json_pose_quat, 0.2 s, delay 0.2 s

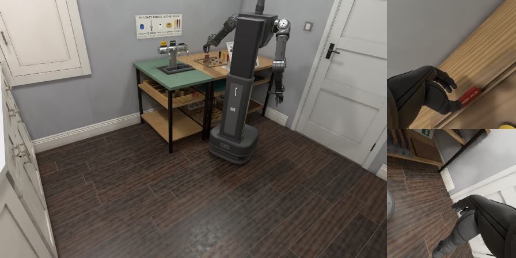R 163 -301 601, -7 -18 -98, 99 13 -10, 81, tips 13 -10 103, 18 89 104, 3 90 105, -11 90 102, -24 88 86. L 446 674 847, -1 0 -100, -35 -94 1, 24, tips 13 -21 105, 20 -57 105, 5 -58 105, -8 -34 56, -18 -33 50. Base. Camera -1875 -669 1515, 71 45 -55, 56 -83 5
{"right": {"position": [0.163, -0.301, 0.601], "rotation": [0.033, 0.653, 0.751, -0.093], "gripper": 0.081, "thumb": [0.013, -0.010, 0.103], "index": [0.018, 0.089, 0.104], "middle": [0.003, 0.090, 0.105], "ring": [-0.011, 0.090, 0.102], "little": [-0.024, 0.088, 0.086]}, "left": {"position": [0.446, 0.674, 0.847], "rotation": [0.002, 0.984, -0.180, -0.005], "gripper": 0.024, "thumb": [0.013, -0.021, 0.105], "index": [0.020, -0.057, 0.105], "middle": [0.005, -0.058, 0.105], "ring": [-0.008, -0.034, 0.056], "little": [-0.018, -0.033, 0.050]}, "base": [0.000, 0.000, 0.000]}

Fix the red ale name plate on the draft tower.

{"left": {"position": [0.459, 0.670, 0.841], "rotation": [0.003, 0.984, -0.179, 0.001], "thumb": [0.013, -0.021, 0.104], "ring": [-0.009, -0.034, 0.056], "little": [-0.017, -0.033, 0.050]}}
